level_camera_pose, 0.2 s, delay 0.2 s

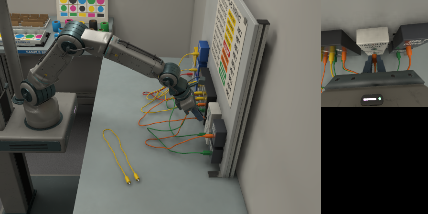R 188 823 1078, 57 82 3, 5 1 -100, 13. Base. Camera 968, 3 59 81, 100 -4 0
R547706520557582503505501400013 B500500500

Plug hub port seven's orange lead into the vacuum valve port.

R550706520557582503505501400000
